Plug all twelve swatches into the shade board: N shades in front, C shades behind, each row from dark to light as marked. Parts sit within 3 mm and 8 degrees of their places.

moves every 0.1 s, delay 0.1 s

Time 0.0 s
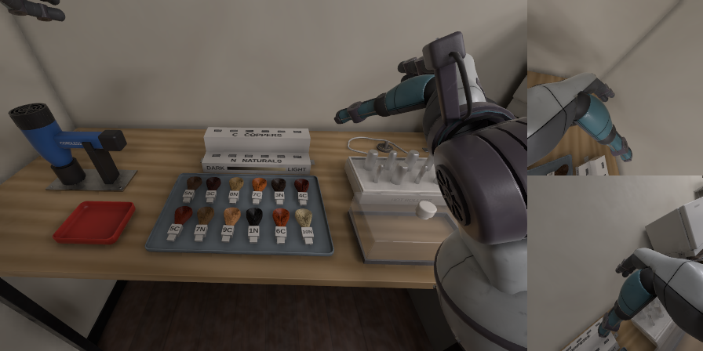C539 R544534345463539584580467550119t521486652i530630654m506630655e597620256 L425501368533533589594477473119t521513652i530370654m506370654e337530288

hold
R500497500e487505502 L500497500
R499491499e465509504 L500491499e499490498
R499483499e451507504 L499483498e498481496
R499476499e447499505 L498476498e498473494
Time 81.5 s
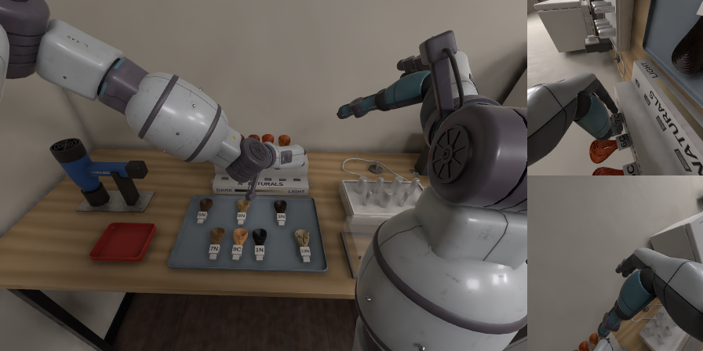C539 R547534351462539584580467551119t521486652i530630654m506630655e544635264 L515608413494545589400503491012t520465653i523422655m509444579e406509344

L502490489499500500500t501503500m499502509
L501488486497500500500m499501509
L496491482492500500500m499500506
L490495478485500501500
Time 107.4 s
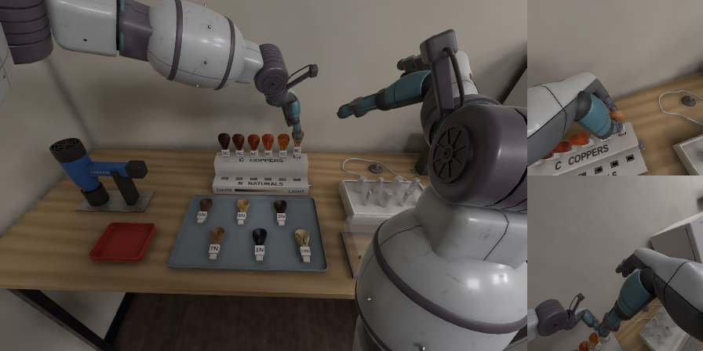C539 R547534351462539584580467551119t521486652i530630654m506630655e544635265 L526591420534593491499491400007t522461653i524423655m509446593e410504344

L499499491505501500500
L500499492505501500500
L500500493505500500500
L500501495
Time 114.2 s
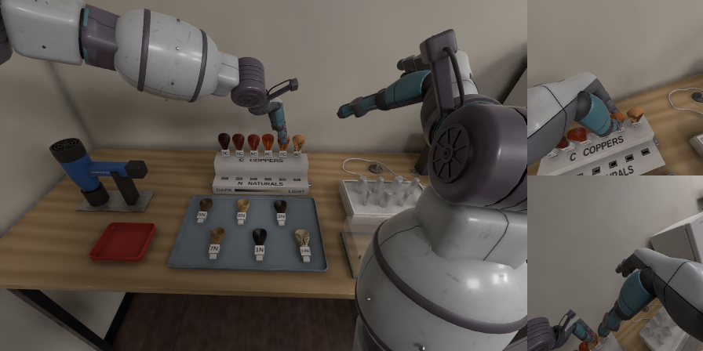C539 R547534351462539584580467551119t521486652i530630654m506630655e544635265 L514593417534594500498500400000t521457653i524431655m509446584e398505340

L500500499m500500497
L500501498m500499498
L500501497
L500502497
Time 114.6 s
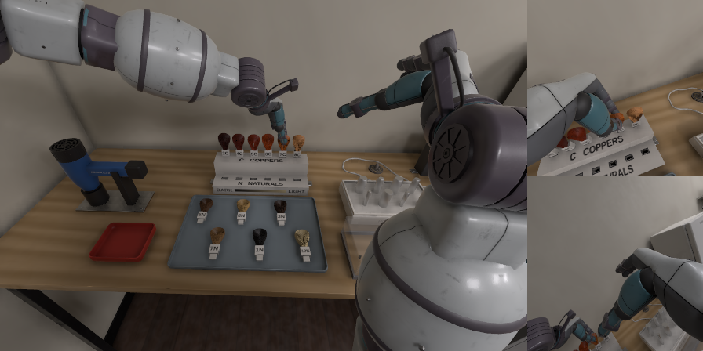C539 R547534351462539584580467551119t521486652i530630654m506630655e544635265 L514593417534594500498500400000t521457653i524431655m509445580e398505340

L500502498
L500503499
L500503499
L500504499
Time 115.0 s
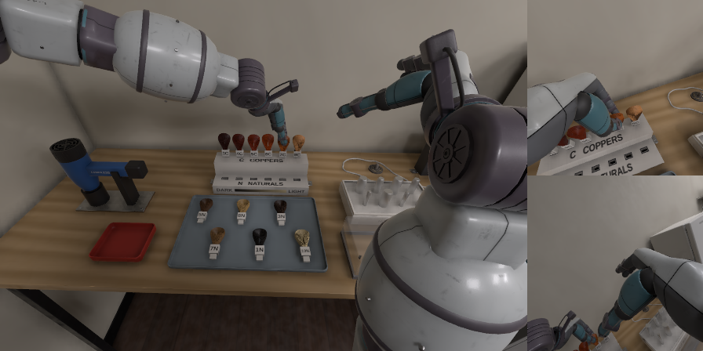C539 R547534351462539584580467551119t521486652i530630654m506630655e544635265 L514593416534594500499501400000t521457653i524431655m509445579e398505340

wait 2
L500503500t501493498i501507498
L500502500t499500500i500501500
L500501501t500501500i500499500
L500500501
L500498500t500501500i500499500
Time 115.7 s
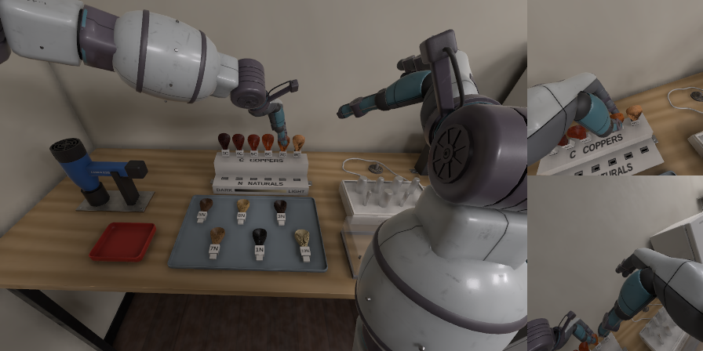C539 R547534351462539584580467551119t521486652i530630654m506630655e544635265 L514593416534594500499500400002t521459653i524429655m509445579e398505340

L500494500i500499500
L500487499t500505500i499495500m500500501
L500482499t501508500i499490499m500501506e496496497
L500480498t500510500i498488500m500501505
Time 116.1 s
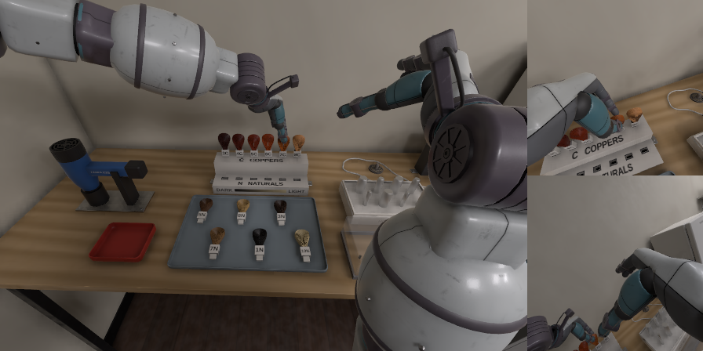C539 R547534351462539584580467551119t521486652i530630654m506630655e544635265 L514590416534594500498500400006t521462653i524426655m509445580e397503339

L499481496t500507500i499490500m500501509
L499488492500501500500t500503500i499495500
L499496488500503500500m500500506
L497502481499507499500
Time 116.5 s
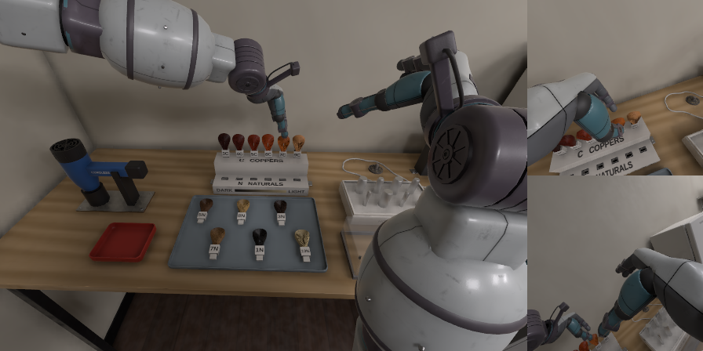C539 R547534351462539584580467551119t521486652i530630654m506630655e544635265 L514584413534594500497501400019t521470653i522415655m509446590e395501337

L495502475498512499500t500499500m499499502
L493503468497518498500
L493504464497523497500m500500501
L492506461497525497500e470515487
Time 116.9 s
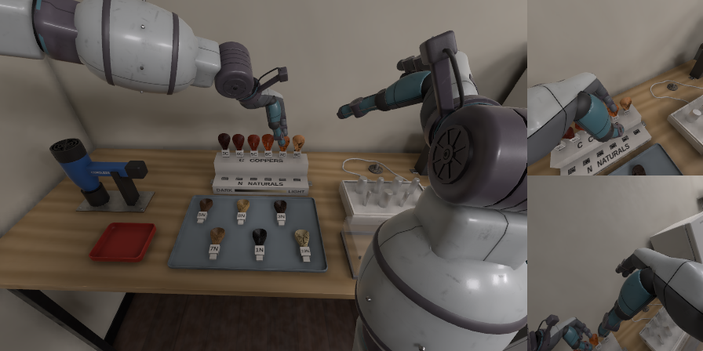C539 R547534351462539584580467551119t521486652i530630654m506630655e544635264 L512585402535593491477499403019t521469653i522414655m508446592e387503334

L491506459496525497500e472519488
L490507459496526497500e474521489
L489507461496526497500e478523491
L489508463496526497500e481526493
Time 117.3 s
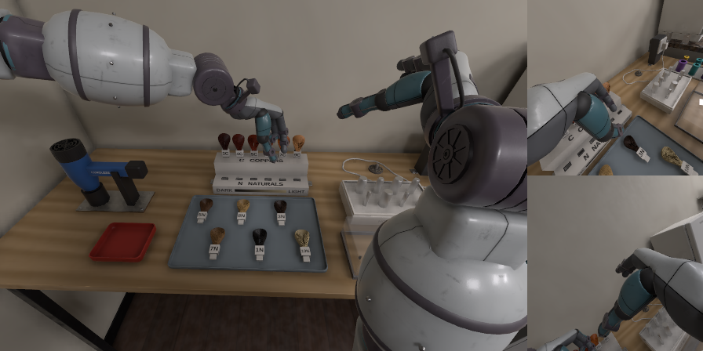C539 R547534351462539584580467551119t521486652i530630654m506630655e544635265 L508588384532592475444497417019t521469653i522414655m509446593e376510329

L488511464495526497500e484529495
L487517464495526497500
L485523462496526497500
L484529460496526497500
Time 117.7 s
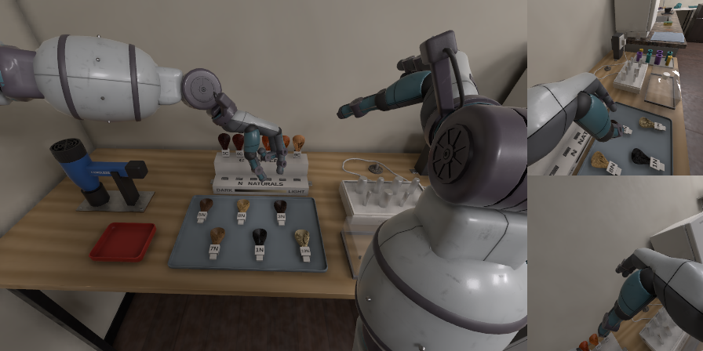C539 R547534351462539584580467551119t521486652i530630654m506630655e544635265 L502593368523589461418496443019t521469653i522414655m509446593e369520326

L484532460495526497500
L485535462495525498500
L487536466496524498500
L490533472496521498500
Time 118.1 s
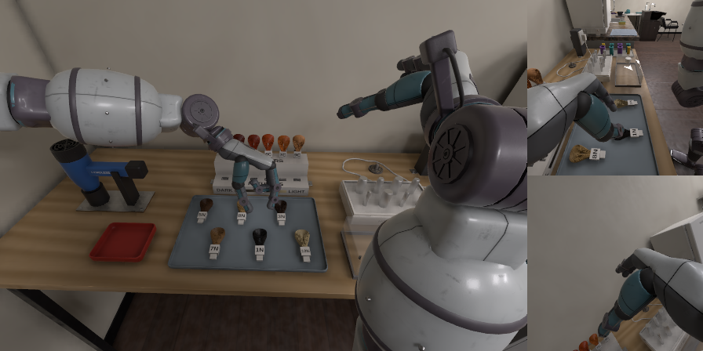C539 R547534351462539584580467551119t521486652i530630654m506630655e544635265 L496606351509587451403497476019t521469653i522414655m509446593e367529326

L493530478497517498500
L496525485498511499500
L499521490499505500500
L501514495
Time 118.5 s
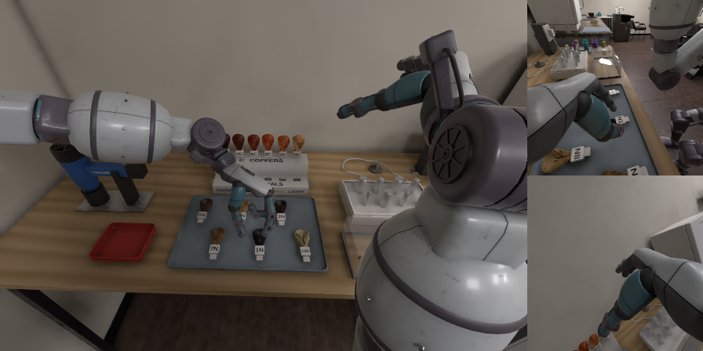C539 R547534351462539584580467551119t521486652i530630654m506630655e544635264 L493618343501585447400499497019t521469653i522414655m509446593e370535329

L503508498
L502504500
hold
hold
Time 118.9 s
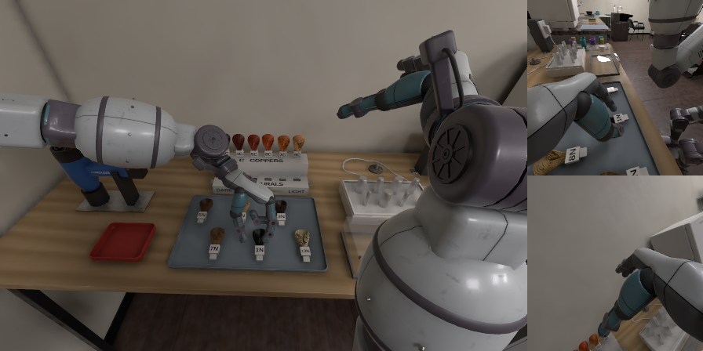C539 R547534351462539584580467551119t521486652i530630654m506630655e544635264 L493621342500585447400499497019t521469653i522414655m509446593e372536330

hold
L503503497
L506506495
L507509495e507499505
L505509496e507495505
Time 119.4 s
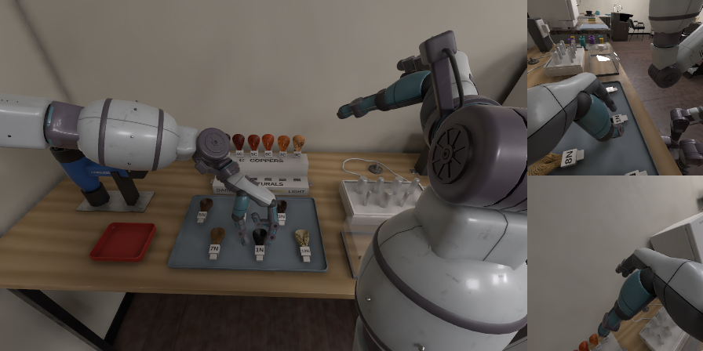C539 R547534351462539584580467551119t521486652i530630654m506630655e544635265 L495623341500585447400499497019t521469653i522414655m509446593e373536331

L503509498
L501509499
L500507500
L500508500
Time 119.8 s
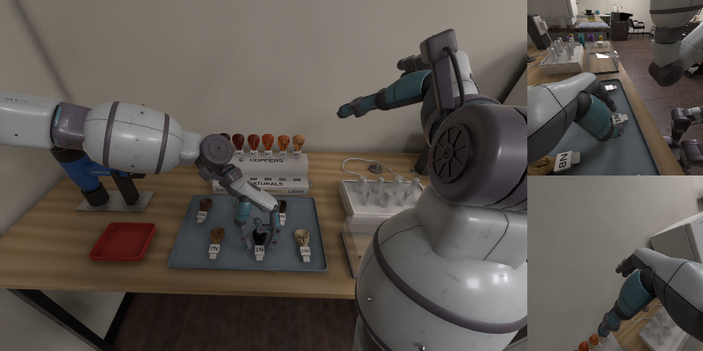C539 R547534351462539584580467551119t521486652i530630654m506630655e544635265 L496627340500585447400499497019t521469653i522414655m509446593e375536333

L500506500
L500504500
hold
hold
hold
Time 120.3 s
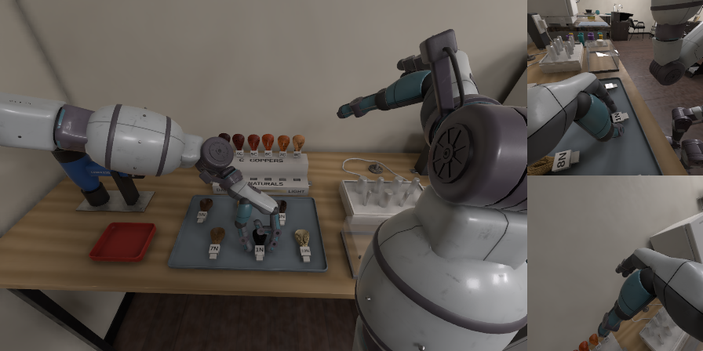C539 R547534351462539584580467551119t521486652i530630654m506630655e544635265 L496628340500585447400499497019t522469653i523415655m509446593e376536333

Lt499496500i500504500
Lt500495500i501505500
Lt500494500i501506500
Lt499494500i500506500
Lt499494500i500505500
Lt498494499i500506500
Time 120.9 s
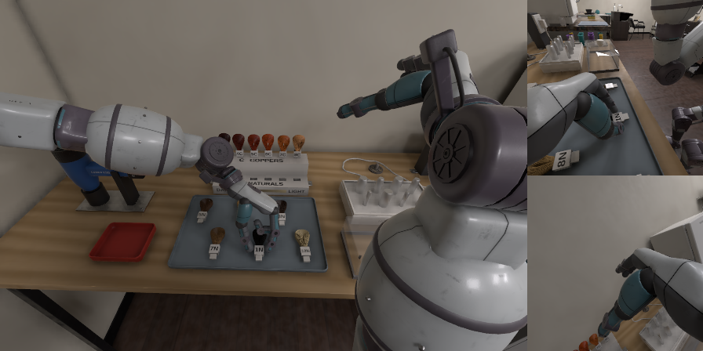C539 R547534351462539584580467551119t521486652i530630654m506630655e544635265 L496628340500585447400498497012t523465654i523421655m509446593e376536333

Lt499497499i501503499
Lt499492498i501507498m500500498
Lt500487496i502512496m500501496
Lt500486496i502513496
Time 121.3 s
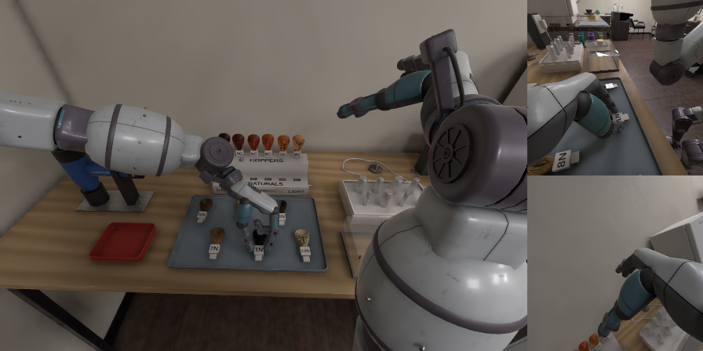C539 R547534351462539584580467551119t521486652i530630654m506630655e544635265 L496628340500585447400499497009t523463654i524423655m509446592e376536333

Lt500486496i502513496m500500496
Lm500500496
Lm500500496
Lm500500496
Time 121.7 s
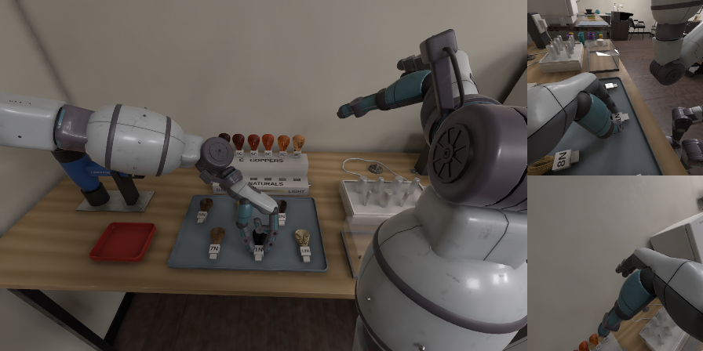C539 R547534351462539584580467551119t521486652i530630654m506630655e544635265 L496628340500585447400498497007t523462653i524423655m509446587e376536333

hold
Lm500500496
hold
hold
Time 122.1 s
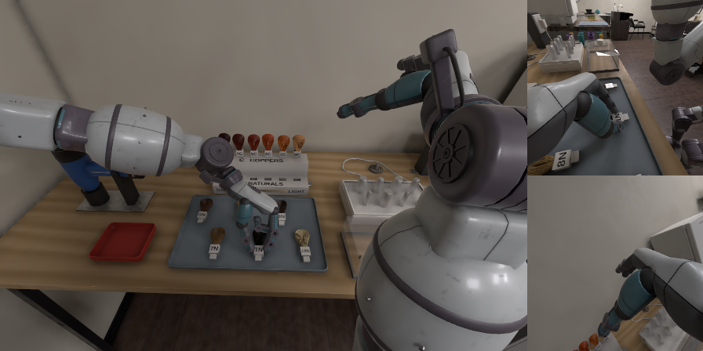C539 R547534351462539584580467551119t521486652i530630654m506630655e544635265 L496628340500585447400498497007t523462653i524423655m509446582e376536333

L500497499m500499498
L500492499
L500486499501500500500t501488497i502511497m500498498
L499482501503500500500t501493498i501507498
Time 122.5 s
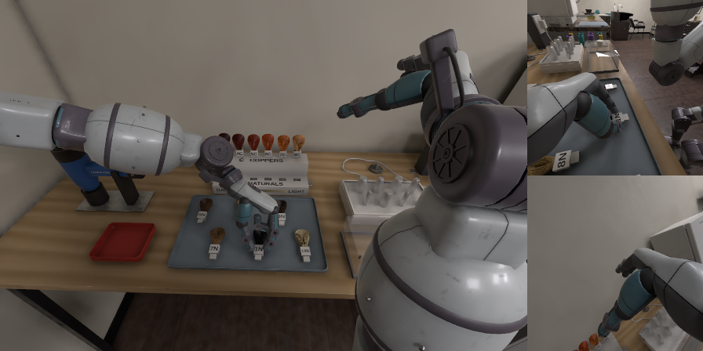C539 R547534351462539584580467551119t521486652i530630654m506630655e544635265 L496627340500585447400498497007t522462653i524423655m509445579e375536333

L496479505510500499500t501494499i500506499m500499500
L492479510518500499500m500500501
L485479520526500500500m500501502
L480479528531499500500t501493498i501507498
